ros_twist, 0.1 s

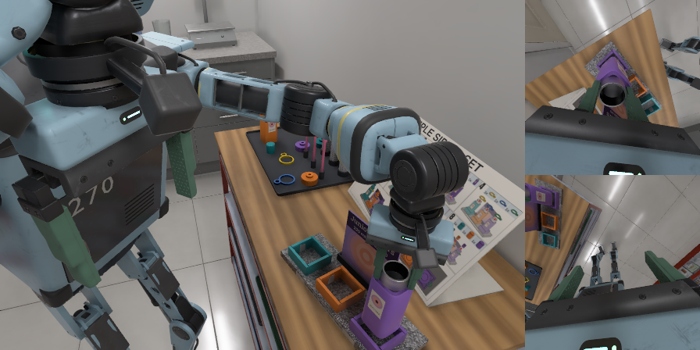R 395 -174 458, 0 0 -100, 0 -100 0, 110. L 612 100 200, 0 -1 -100, -100 -6 0, 43. Base. Camera 598 -313 658, -40 71 -57, 88 47 -2

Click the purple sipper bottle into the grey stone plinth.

right_twist: {linear: {x: 0.000, y: 0.000, z: 0.000}, angular: {x: 0.00, y: 0.00, z: 0.00}}
right_gripper: {position: 0.110}
left_twist: {linear: {x: -0.004, y: -0.005, z: -0.022}, angular: {x: 0.00, y: 0.00, z: 0.00}}
left_gripper: {position: 0.033}
cmd_vel: {linear: {x: 0.000, y: 0.000}, angular: {z: 0.00}}
